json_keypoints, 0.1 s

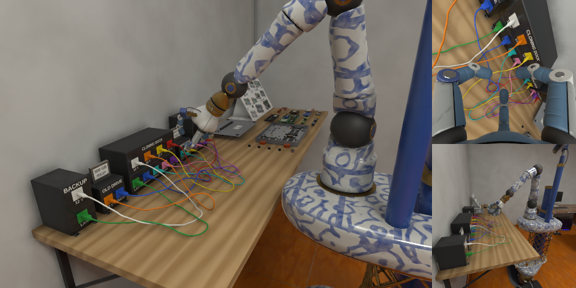R 531 103 191, 68 0 -73, 36 -87 33, 44, tips 0 -30 132, 26 15 133, -26 15 133. Base. Camera 42 841 494, 43 -83 -34, -89 -45 -4
{"arm": {"points": [449.6, 102.3, 279.2, 519.8, 130.5, 180.8, 542.8, 74.8, 201.9], "thumb": [0.0, -30.1, 132.5], "index": [25.7, 15.0, 133.1], "middle": [-25.9, 14.9, 132.6]}, "base": [0.0, 0.0, 0.000]}

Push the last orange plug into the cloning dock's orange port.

{"arm": {"points": [441.3, 102.9, 283.6, 511.1, 130.5, 184.7, 534.1, 74.5, 206.1], "thumb": [0.0, -30.2, 132.9], "index": [25.9, 15.2, 133.0], "middle": [-26.0, 15.1, 132.6]}, "base": [0.1, 0.0, 0.000]}
